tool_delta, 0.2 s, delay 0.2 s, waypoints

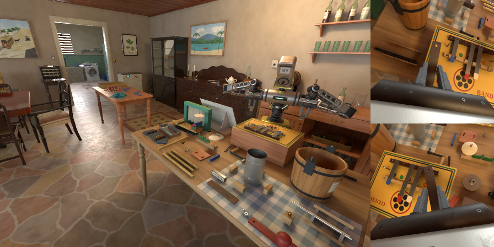R 560 410 1359, -18 84 -52, -95 0 32, 23. L 867 407 1165, -37 84 -40, -73 0 68, 23. Base. Camera 729, 1 39 92, 100 -2 0

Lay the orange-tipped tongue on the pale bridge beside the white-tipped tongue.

R500499500500500500477 L500500500500500500477 B500500438
